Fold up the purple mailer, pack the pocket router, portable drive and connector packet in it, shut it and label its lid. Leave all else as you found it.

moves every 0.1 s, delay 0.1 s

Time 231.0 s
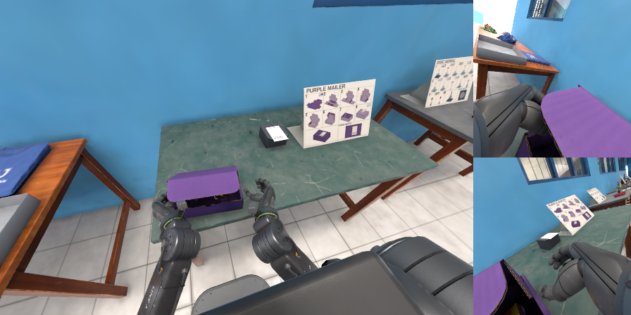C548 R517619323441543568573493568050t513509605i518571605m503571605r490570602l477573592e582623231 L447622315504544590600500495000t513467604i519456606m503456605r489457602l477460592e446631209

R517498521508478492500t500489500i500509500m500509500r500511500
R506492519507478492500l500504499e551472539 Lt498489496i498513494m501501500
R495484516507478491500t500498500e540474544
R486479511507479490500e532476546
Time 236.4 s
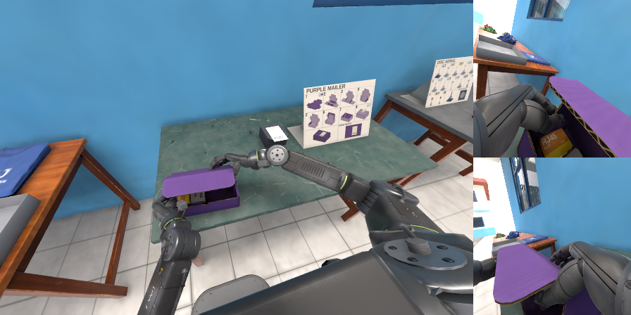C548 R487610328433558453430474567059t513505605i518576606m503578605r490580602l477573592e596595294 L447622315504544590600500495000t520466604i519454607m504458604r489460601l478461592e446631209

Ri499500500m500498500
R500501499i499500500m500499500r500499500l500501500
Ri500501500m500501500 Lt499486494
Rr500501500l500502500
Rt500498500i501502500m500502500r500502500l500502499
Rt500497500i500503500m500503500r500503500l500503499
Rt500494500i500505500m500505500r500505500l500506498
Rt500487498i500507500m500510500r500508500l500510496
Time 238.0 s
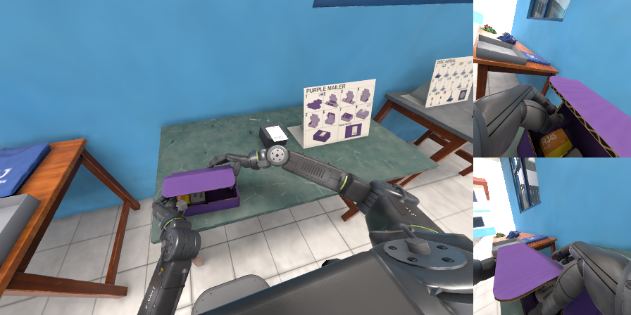C548 R487611327434558452430474567081t515487601i518589604m504590605r490590602l477585587e596595294 L447622315504544590600500495000t521466604i519454607m504458604r489460601l478461592e446631208

Rt502507503
Rt499508503
hold
Rt498504501
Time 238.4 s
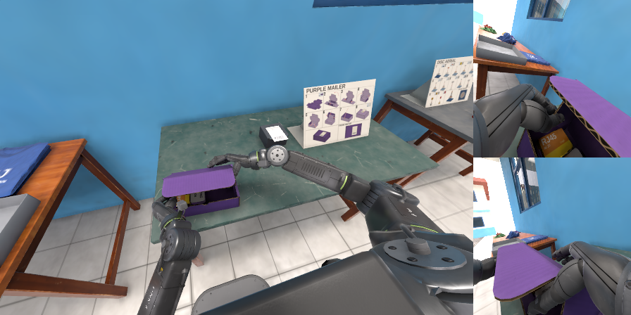C548 R487611327433557452430474567081t514494604i518589604m504590605r490590602l477585587e596595294 L447622315504544590600500495000t521466604i519454607m504458604r489460601l478461592e446631208

Rt498502500
hold
Rt499499499
hold
Rt500498499
Rt500496500
Rt500496500
Rt500496500
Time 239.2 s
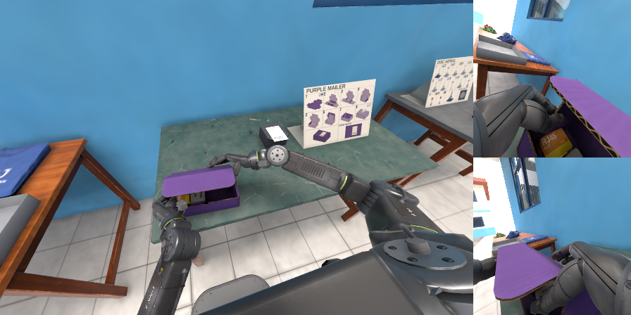C548 R487611327434558452430474567081t513491604i518589604m504590605r490590602l477586587e596595294 L447622315504544590600500495000t521466604i519454607m504458604r489460601l478461592e446631208

hold
hold
hold
hold
hold
hold
Lt499486494m500501500
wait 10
Rt501501500
hold
hold
hold
Rt499499500
R500499499
R505497501
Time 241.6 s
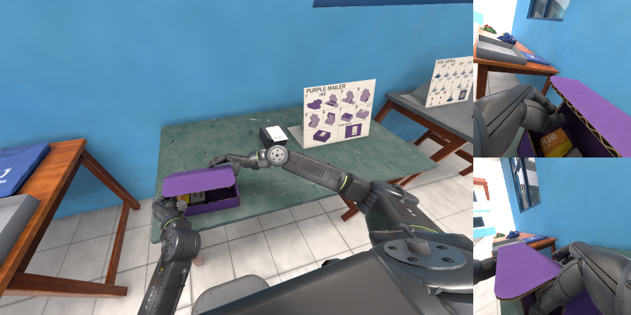C548 R487611327434558452430474567081t513489603i518589604m504590605r490590602l477587586e596595294 L447622315504544590600500495000t522465604i519454607m504458605r489460601l478461592e446631208

R511495503
R520493505
R526492505
R533492505
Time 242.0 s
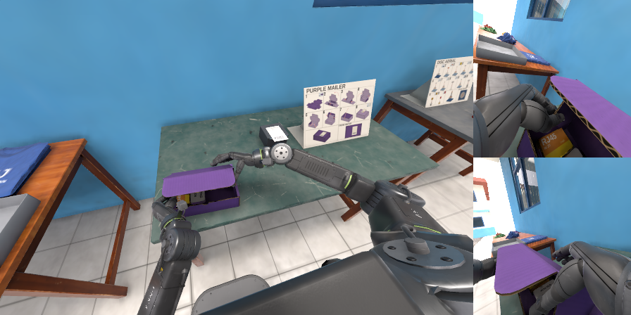C548 R494609329434558453430474567081t513489603i518589604m504590605r490590602l477587586e599594293 L447622315504544590600500495000t522465604i519454607m504458605r489460601l478461592e446631208

R538492505
R536493504504499499500
R529495503510498497500
R521497501517496496500
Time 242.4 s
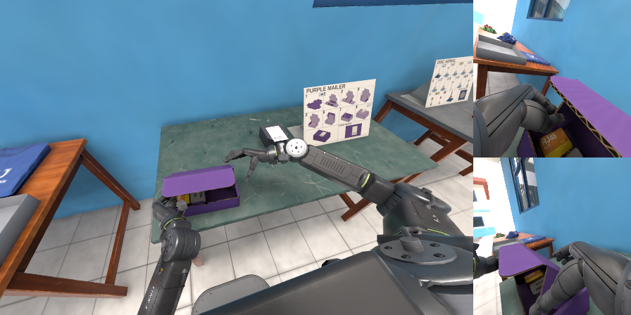C548 R504607331434560454430473565081t513489603i518589604m504590605r490590602l477587586e605590288 L447622315504544590600500495000t522465604i519454607m504458605r489460601l478461592e446631208

R516498500520495495500
R513498499522494494500
R512498499523495494500
R512499499523495494500
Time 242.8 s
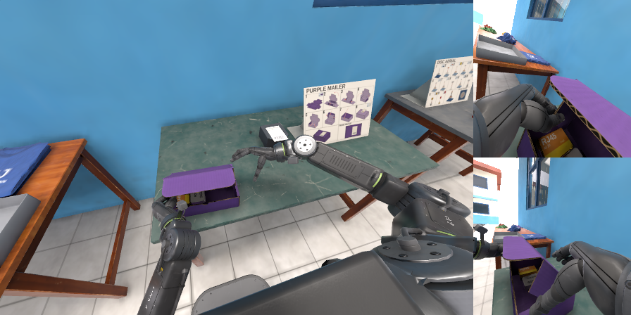C548 R509607332441575469424462552081t513489603i518589604m504590605r490590602l477587586e609587286 L447622315504544590600500495000t522465604i519454607m504458605r489460601l478461592e446631208

R512500499523495494500
R512500499523494494500
R512500499523494494500
R512500499523495494500
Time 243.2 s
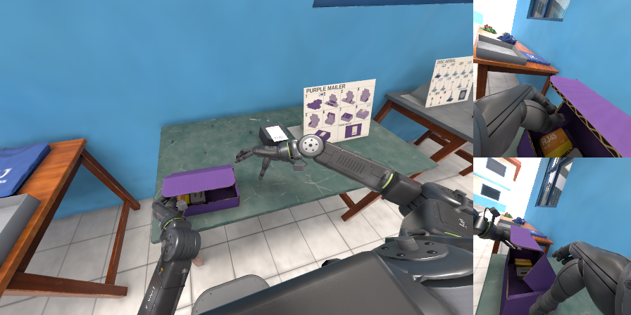C548 R514608332448584486418455537081t513489603i518589604m504590605r490590602l477587586e612584284 L447622315504544590600500495000t522465604i519454607m504458605r489460601l478461592e446631208

R512500498523495494500e511484493
R512500498523495494500
R512500498523495494500 L500499499
R512500499523495494500 L499492502501500500500
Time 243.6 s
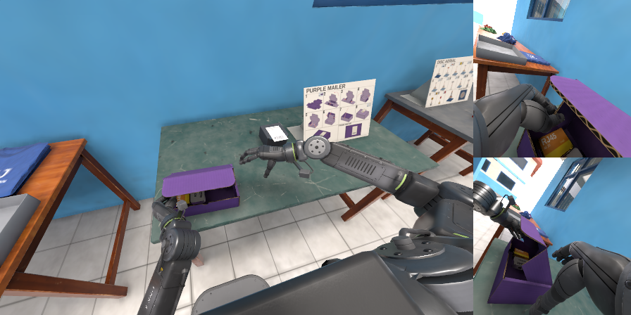C548 R518608333453588503414453522081t513489603i518589604m504590605r490590602l477587586e615579281 L447622315504544590600500495000t522465604i519454607m504458605r489460601l478461592e446631209

R512501499523495494500t500502501i500498501m500498500r500499500l500498501 L498483507502501500500
R512501499524494494500t500505501i500495501m500495500r500495500l500496502 L496475511504502500500e496502518
R512501499523495494500l500496502 L495472514504503500500e494502522
R509500499517496495500t500505501i500495500m500495500r500496500l500495502 L494472516505503499500e493501523
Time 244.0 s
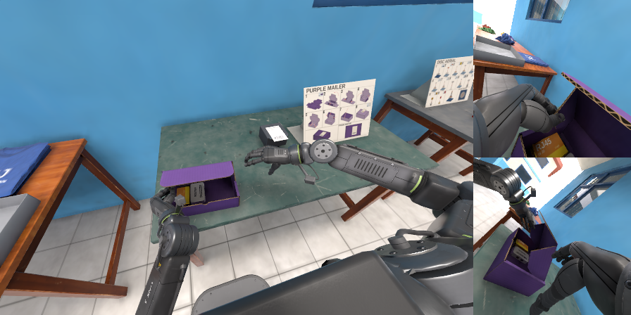C548 R522608334458587526410456503079t513493604i518584605m504585605r490585602l477581589e619573278 L446614319506541591600500493000t522466604i519455606m504458605r489460601l478461592e445631213

Ri500495500m500495500r500496500l500495502 L493473518505504499500
R502499498504499498500m500495500r500496500l499495502 L491475520505506499500m500503499
Rt500501500i500495500m500495500r500496500l499495501 L488478521504508500500
Rt500502500i500495500m500495500r500496500l499496500 L484481521504511500500
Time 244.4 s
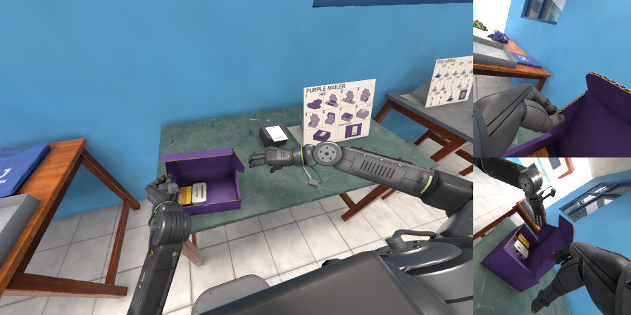C548 R523608334460586531409458500070t513497605i518579605m504580605r490581602l477574592e620571277 L444608325511538592599500488000t521467604i519456606m503457605r489460601l478461592e442631221

Rt500502499i500495500m500495500r500496500l500497500 L480483520504514499500t500482493i498509497
Rt500503500i500495500m500495500r500496500l500500499 L483487515503512499500t501480491m500504498r500501500
Rt500504500i500495500m500495500r500496500l499502498 Lt502478489i498510496
Rt500505500i500495500m500495500r500496500 L495496502t502477489m501506497
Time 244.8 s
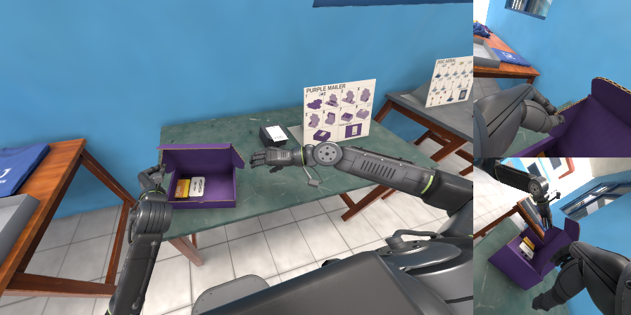C548 R523608333460586531409458500061t513499605i518573605m504574605r490577602l478569593e620571277 L440604331523535591597500476000t521467604i517456606m503457605r489460602l478461592e433630224

Ri500495500m500495500r500496500 Lt503477489i499510496r501501500
Rt500504500i500495500m500495500r500496500l500498499 Lt503478490i500509497
R499500499t500504500i500495500m500495500r500496500l500495500
Rt500504500i500495500m500495500r500495500l500494500
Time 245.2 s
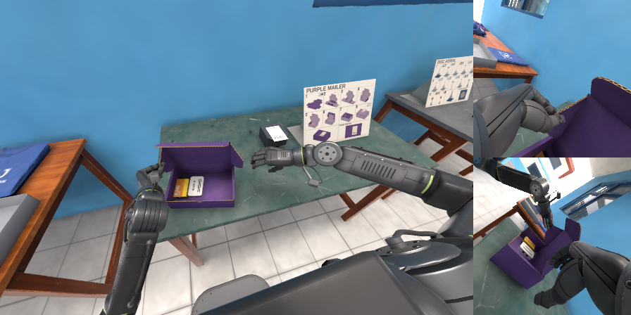C548 R523608333460586531409458500049t513505605i518566605m504568605r490571602l477567592e620571277 L439603331524535591597500475000t522467604i518456606m504457605r490460602l478461592e433629224

Rt500504500i500495500m500495500r500495500l500494500
Rt500504500i500495500m500495500r500495500l500494500
Rt500504500i500495500m500495500r500495500l500494500
Rt500505500i500495500m500495500r500495500l500494500 L499498498
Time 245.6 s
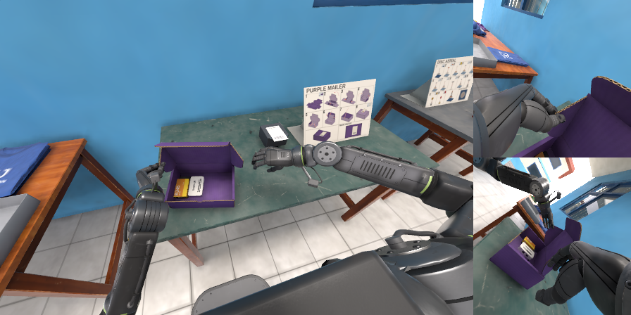C548 R523609333460586531409458500040t513509605i518561605m504562605r490566602l477561591e620571277 L439603331523535591597500475000t522467604i518456606m504457605r490460602l478461592e433629224

Rt500505500i500495500m500495500r500495500l500495500 L499498497
Rt500505500i500495500m500495500r500495500l500495500
Rt500505500i500495500m500495500r500495500l500495500 L499499498
Rt500506500i500495500m500495500r500495500l500495500
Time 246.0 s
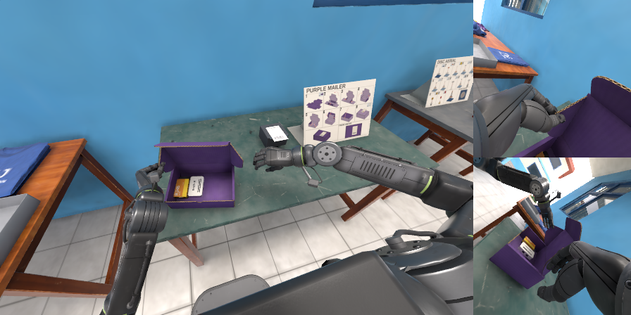C548 R523609334460586531409458500027t513515605i518554605m504556605r490559602l477554592e620571277 L439603331523535591597500475000t522467604i518456606m504457605r490460602l478461592e433629224

Rt500506500i500494500m499495500r500494500l500495500
Rt500506500i500494500m499495500r500494500l500495500
Rt500506500i500494500m500495500r500494500l500495500
Rt500506500i500494500m500495500r500494500l500495500 Lt501477489i498510496
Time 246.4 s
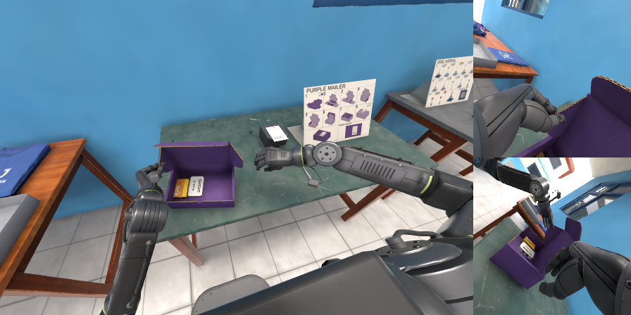C548 R523609333460586531409458500015t513521605i518548606m503550605r490553602l477548592e620571277 L439603331523535591597500475000t522467604i518456606m504457605r490460602l478461592e433629224

Rt500506500i500494500m500495500r500494500l500495500
Rt500506500m500495500r500494500l500497500
Rt500506500m500494500r500494500 Li500509497
Rt500506500r500495500 L499499500
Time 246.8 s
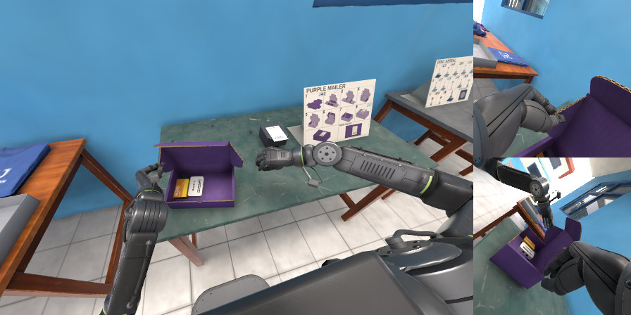C548 R523609334460586531409458500003t513528605i518543606m503544606r490546603l477544592e620571277 L439603331523535591597500475000t521466604i517456606m504457605r490460602l478461592e432629224

Rt499506500 L499499505
R496500497500500501500t499506500 L499499511e498499512
R480506490497501502500t500504499i500498499m500499499 L498500516
R461512484495502504500t501508497i499495498m500498499 L498500518
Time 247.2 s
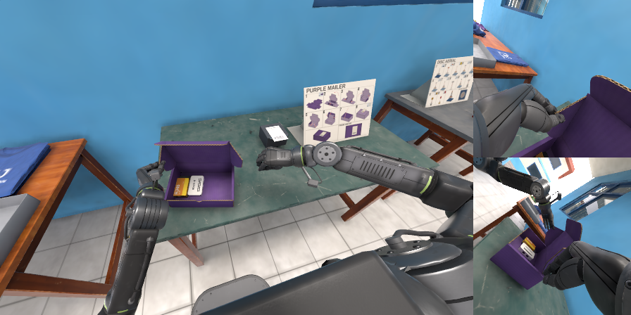C548 R520610332459586529410457501000t512534605i518542606m503541605r490543603l477544592e619572277 L439603335523535591597501475000t521466604i518456606m504457605r490460602l478461592e432629227

R444515484493504504500t501511496i499494498 L498500518
R435516488492505505500t501507497i499496498 L498500517
R431514494491507504500t501504499i500497499m500499500 L499499511
R429513499491508503500t501503499 L499499505
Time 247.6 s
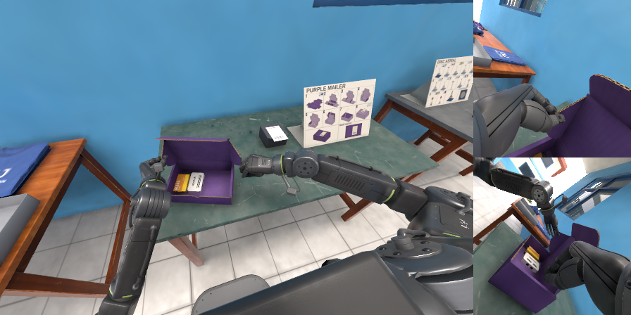C548 R503615329457587524412454508000t512534604i517541605m503541605r490543603l477544592e608590284 L438603340523535591597500475000t521466604i518456606m504457605r490460602l478461592e433628232

R429513502491510501500
R429513505491512500500t501504499m500500499 L499499499
R429515506491514499500 L499499499501500499500
R429516507491516497500
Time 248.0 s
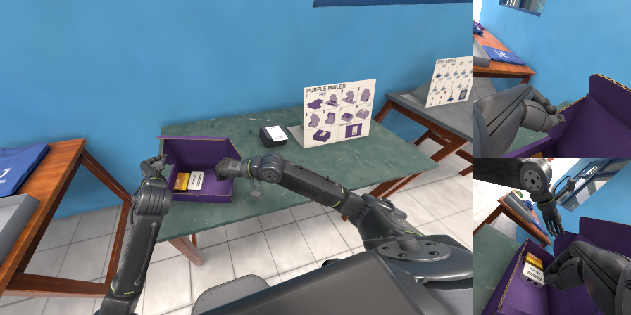C548 R481619330459589520414455523000t512534605i518541605m503541605r490543603l477544592e586608290 L438603340523535591597500475000t521466604i518456606m504457605r490460602l478461592e433628233

R429517506491518496500t501504498
R434515505492518495500
R453510502495514496500t501505498
hold
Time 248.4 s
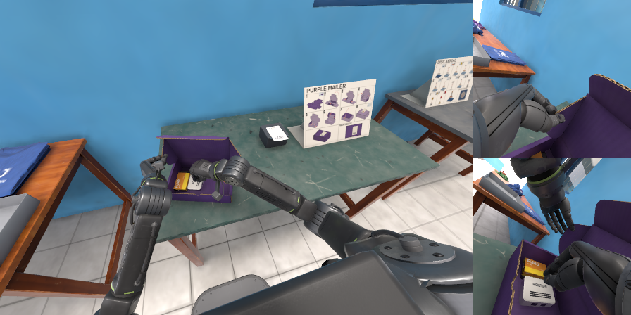C548 R459625332467593518418462544000t512534604i518541605m503541604r490543603l477544592e561617290 L439603340523535591597500475000t521466604i518456606m504457605r490460602l478461592e434628232

Rt501504499i500499500
hold
hold
R500500499 Lr499500500
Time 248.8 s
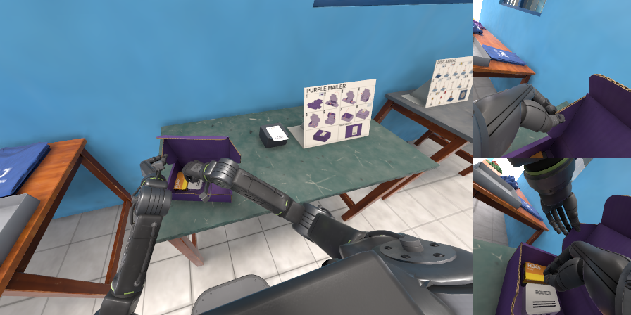C548 R458625333468593518419463545000t512534604i518542605m503541604r490543603l477544592e557618290 L438603340524535591597500475000t521466604i518456606m504457605r490460602l478461592e433628232

hold
Rt501504499
L501499499r501502499
hold
hold
L501499499
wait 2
L500505500
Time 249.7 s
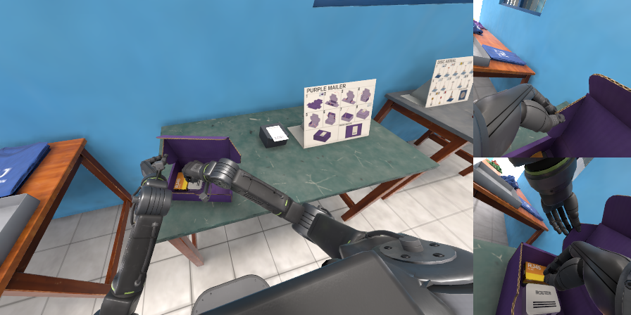C548 R458625332468593519419463545000t512535604i518542606m503541605r490543603l477544592e557618290 L439603340524535591597500475000t521466604i518456606m504457605r490460602l478461592e434628232

Rt501504499i499497499 L500510501m500506497r500501499
L499515502
L499515502e497500495
L499511501r499500500e497500496
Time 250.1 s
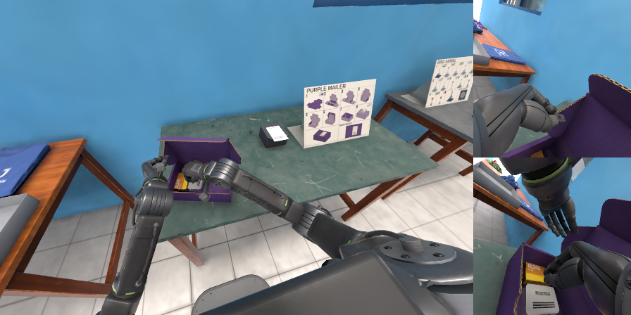C548 R458625332468593519419463545000t512535604i517542606m503541605r490543603l477544592e557618290 L438607341524534591597500475000t521466604i518456606m504457605r490460601l478461592e434629231

Ri500497499
hold
L500501499r501501500
hold
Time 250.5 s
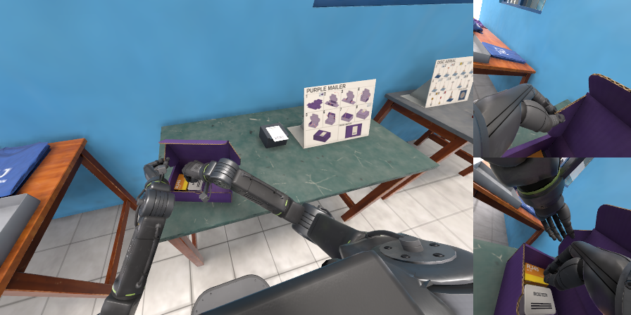C548 R458625333468593519419463545000t512535604i518542605m503541605r490543603l477544592e557618290 L438609341524534591597500475000t521466604i518456606m504457605r489460601l478461592e433629231

hold
hold
hold
R493506509500501500500i500498499
R485512517500503500500
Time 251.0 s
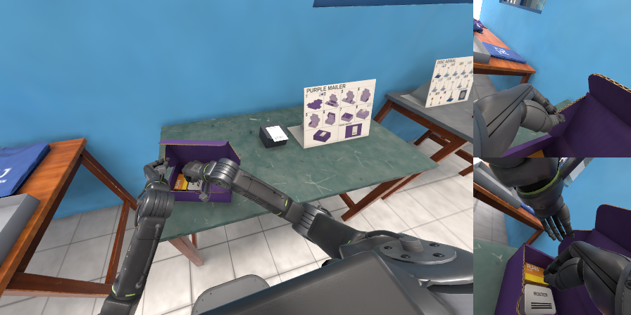C548 R458625333468593519419463545000t512535604i518542605m503541605r490543603l477544592e557618290 L438609341524534591597500475000t521466604i518456606m504457605r490460602l478461592e433629230

R478519523500504500500
R475522522
R477524517t501504498
R480525511
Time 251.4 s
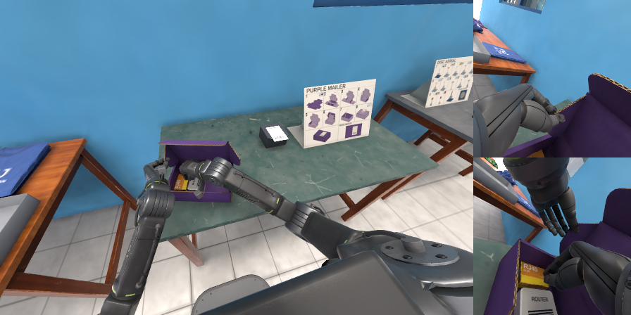C548 R450632340469593519421463548000t512534604i518541605m503541605r490543603l477544592e549618291 L438609341524534591597500475000t521466604i518456606m504457605r490460602l478461592e433629230

R486524505500501501500
R492521501t501504499
R497514500
hold
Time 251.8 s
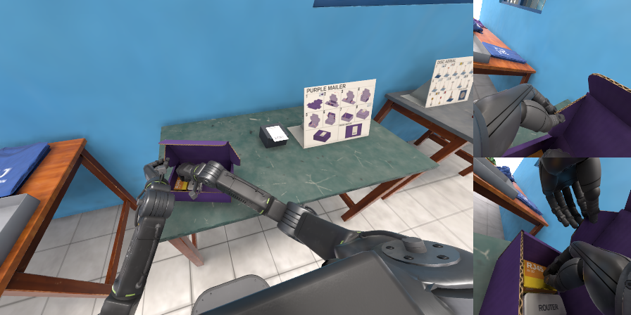C548 R447639342468593519421463549000t512534604i518540605m503541604r490543603l477544592e546618290 L438609341524534591597500475000t521466604i518456606m504457605r490460602l478461592e433629230

Rt501506498i500499499m501499500
Rt502513494i500495497m501496498
Rt503518491i499492496m501495498
R500503500i499492496
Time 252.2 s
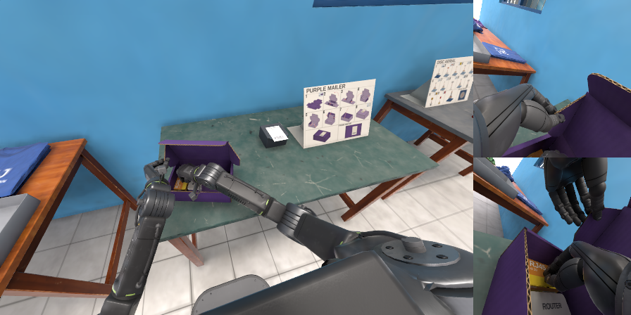C548 R447639342468593519421463549000t511537603i518540605m504541605r490543603l477544592e546618290 L438609342524534591597500475000t521466604i518456606m504457605r490460602l478461592e433629231

Rt502512494i499495497m500496498
Rt501502499i500500499m500498499
R502500499t502508496i499496498m500497498
R505500500t503515493i498491496m500495497
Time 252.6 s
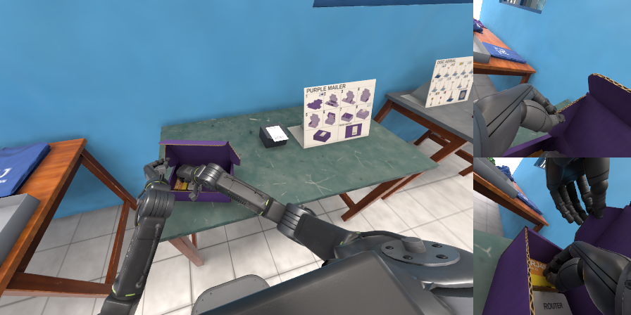C548 R447640342468593519421462549000t512538602i519542605m503542605r490543603l477544592e546618290 L438609341524534591597500475000t521466604i518456606m504457605r490460602l478461592e433629231

R508500500
R510501501
R511501501t502512495m501495498
R511501501
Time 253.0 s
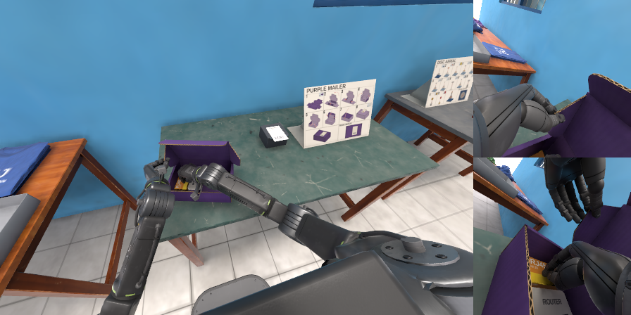C548 R449640342468593520421462549000t512543600i521538604m502541604r490543603l477544592e548619290 L438609341524534591597500475000t521466604i518456606m504457605r490460602l478461592e433629230

R511501501
R511501500t502510495i496493497
R511503500
R511503500t501503500i497496499m501497499
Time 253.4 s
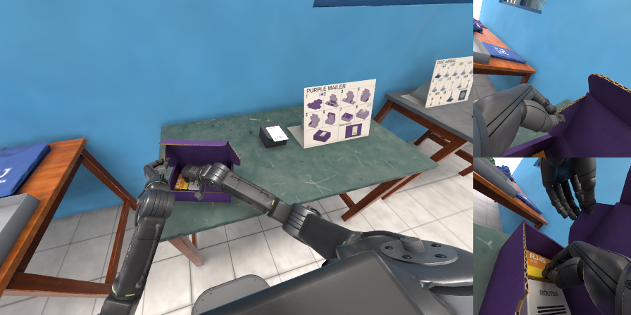C548 R453640343468593520421462549000t512544600i519540605m503542605r490543603l477544592e551619290 L438609341524534591597500475000t521466604i518456606m504457605r490460602l478461592e433629231

R510503501t500494502i499500500m501499499
R510503501m501499500
R510502501t500493502i500499500
R510502500t500496501m500499500
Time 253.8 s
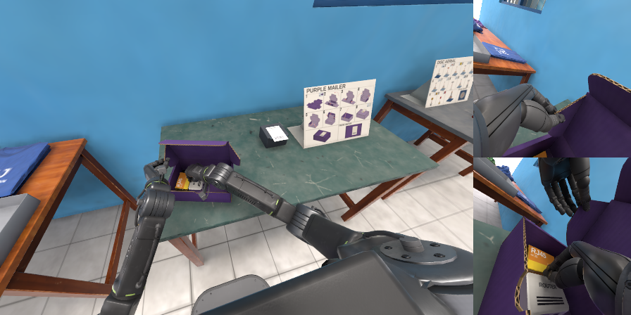C548 R456641343468593519421463549000t512541601i519540605m503541605r490543603l477544592e554619289 L438609341524534591597500475000t521466604i518456606m504457605r490460602l478461592e433629231

R510501500t499496500i501501500
R510501500 Lt501478489m500507496r499500500
R510502500
R509503500t498495501i501501501
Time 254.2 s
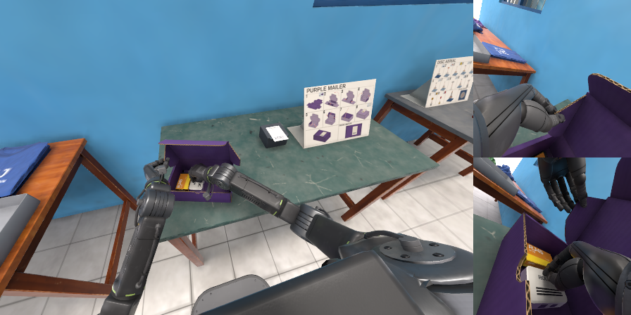C548 R459641343468593519421463549000t512541600i520541605m503541605r490543603l477544592e557619289 L438609341524534591597500475000t521466604i518456606m503457604r489460602l478461592e433629230

R509504500 Lr501502499
R510504500 L500499499
R509504500
hold
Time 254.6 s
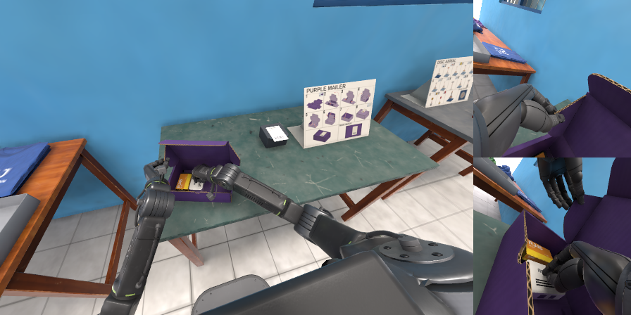C548 R461642344468593520421462549000t512540600i520541605m503541605r490543603l477544592e559619289 L438609341524534591597500475000t521466604i518456606m503457604r490460602l478461592e433629231

hold
R502504500i500501500
Rt497495500
hold
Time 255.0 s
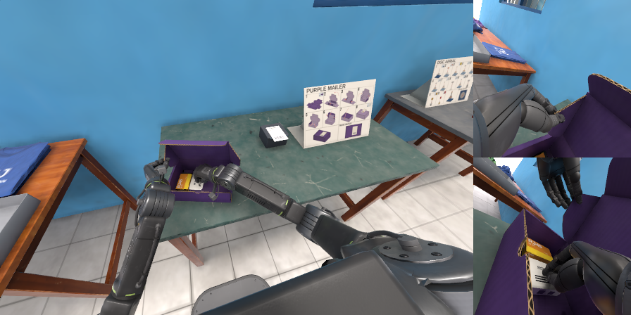C548 R462642344467592520421462549000t512540600i520541605m503541605r490543603l477544592e560619289 L438609342524534591597500475000t521466604i518456606m503457604r490460602l478461592e433629231

R502503500500500499500t497495501i501502501 Lt502474486i499511496
R505498500501500497500 Lt503471483i499513495m501509496r500502499l500501499
R511493500502501495500 Lt503470482
R518492501504501490500i500499500 Li498514494m501509495
R524492501506500486500
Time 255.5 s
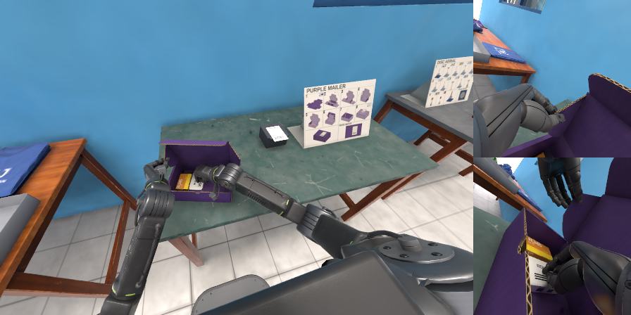C548 R465641344472594522420465548000t512538600i521543606m503540605r490543603l477544592e562618289 L438609341524535591597500475000t522466604i518456606m504457605r490460602l478462591e433629230

R528495501508500482500i499499500
R530498501509500480500t497498501 Lt503471482i502512495m499511493
R526503500509499481500
R522509500509498481500i500499500
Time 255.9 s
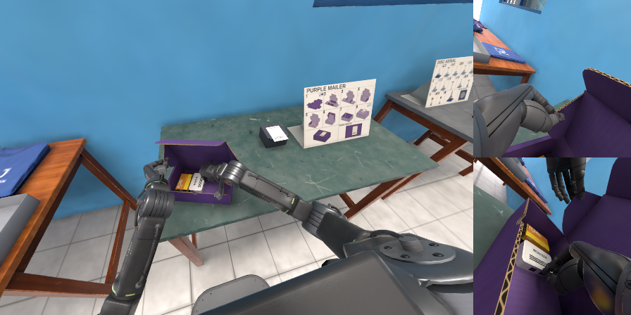C548 R473640345489595529415476546000t512538600i521543606m503540605r490543603l477544592e566616291 L438609341523535591597500475000t523465603i517455606m504457604r490462601l478462591e433629230

R516515499509497483500 Li498515494m500509495r500501499
R511518499508497485500i500499500 L501498499
R507513498506498491500 L503495499500500501500t500472483i496516493m502508496
R504506498503499498500 L506490499501500503500i495517493m503507497
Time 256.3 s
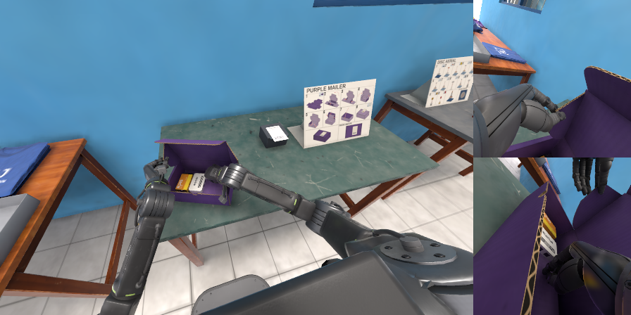C548 R479645345505592538410488542000t512538600i521543606m503540605r490543603l477544592e567616291 L438609341524535591597500475000t525465603i522456606m501458603r490463600l478462591e433629231

R503499499501500504500i499498500 L510485499501500506500e497498510
R503495499500500508500 L514480498501500508500i499513495m500510495e497497513
R504493499500500511500 L518477498501500510500e499497515
R505493499501500512500 L521476498501500511500i501511496m499511494
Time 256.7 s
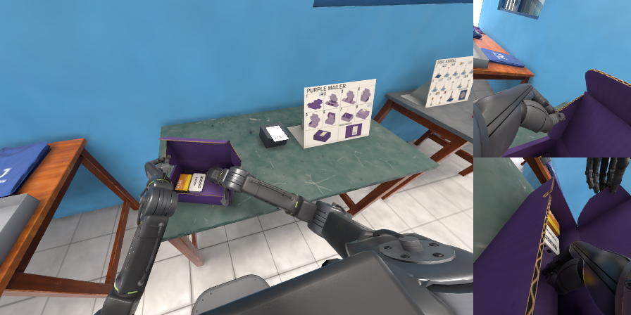C548 R480644345501592540410484541000t512538600i520541605m503540605r490543603l477544592e570616290 L441605341521536591597507475000t523465603i516456606m507457605r490463600l478462591e433628234

R505493499501500513500 L523476498501501511500m497512493
R505493499501500513500i499499500 L524476498501501511500
R505493499500500513500 L524477498501501512500t502471482i500512495m502507496r500499501
R505493499500500512500 L524478498501500512500
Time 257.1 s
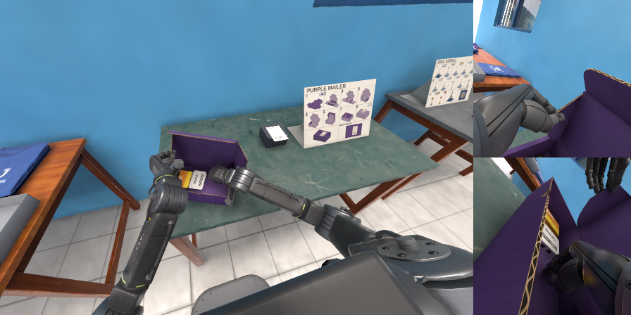C548 R481642345489591540413471541000t512538600i520542605m503540605r490543603l477544592e574616286 L448597341516538591595520475000t523465603i516456606m503458604r490463600l478462591e436627239

R506493499500500512500 L524479498501500511500
R506493499501500511500 L524481498501500511500m500509495
R505494499501500511500 L523483498501500510500e515498511
R505494499501500510500 L521484498501500509500e521500507
